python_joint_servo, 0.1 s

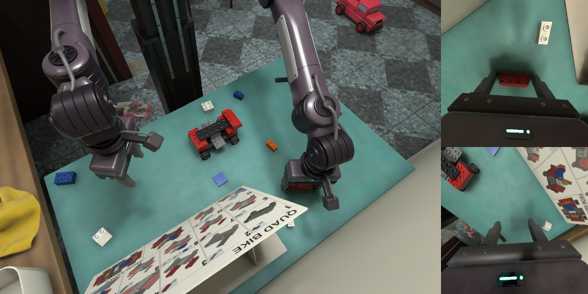R joints -33 -7 11 125 -4 -91 -61, 278 -268 155, 0 0 -100, 78 -62 0, 60. L joints 17 -8 -18 53 6 -71 -19, 493 71 18, 0 0 -100, -53 -85 0, 79. Torso joints 879. Base. Camera 567 -214 644, -41 24 -88, 54 84 -2
right.servo_j([-0.573, -0.130, 0.194, 2.173, -0.068, -1.588, -1.066])
right.gripper.move(0.060)
left.servo_j([0.288, -0.136, -0.310, 0.933, 0.112, -1.240, -0.335])
left.gripper.move(0.079)
torso.move(0.879)
base.move(0.000, 0.000, 0.000)

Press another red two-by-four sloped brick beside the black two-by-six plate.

right.gripper.move(0.059)
left.servo_j([0.293, -0.137, -0.307, 0.926, 0.111, -1.248, -0.336])
left.gripper.move(0.052)
